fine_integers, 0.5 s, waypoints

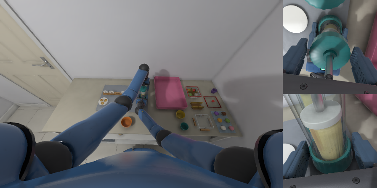R 656 -2 32, 93 -14 -35, -15 -99 1, 74. L 658 -2 154, -1 1 -100, -15 -99 -1, 76. Base. Camera 103 2 834, 58 2 -81, 3 -100 0
65622,-187,3173,24991,-1714,17357,7436,65751,-221,15398,-31274,2299,121,7620,0,0,0

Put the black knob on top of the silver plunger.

65420,-118,3372,25077,-1840,17557,8358,65727,-316,15726,-31327,2247,41,7613,-49,48,0
